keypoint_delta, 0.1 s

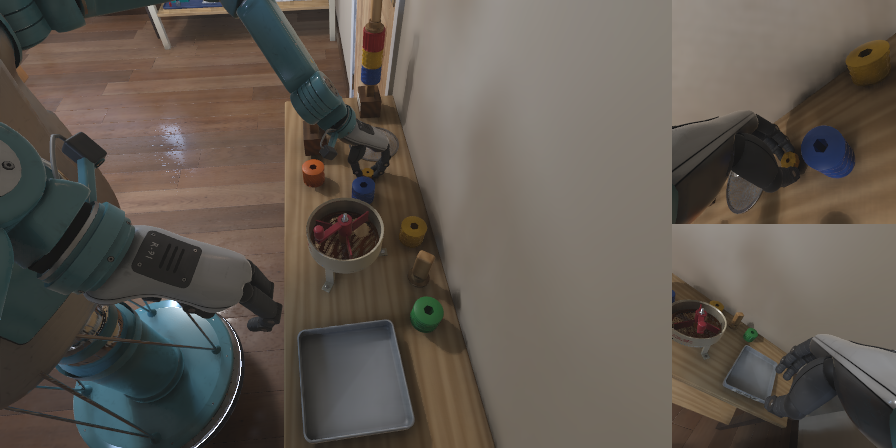R -110 343 136, 0 100 0, 99 0 -11, 36, tips 15 22 124, 24 72 126, 6 72 125. L 64 569 546, -1 100 0, -96 -1 -27, 18, tips 14 -29 124, 24 -63 125, 6 -63 125. Base. Camera 586, -1 81 58, 100 1 0

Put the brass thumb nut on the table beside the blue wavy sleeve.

R500500500496500500505500499t500499500i499500500m500500500 L500500500514501504486500496t501492498i499506498m500503499 B500500500
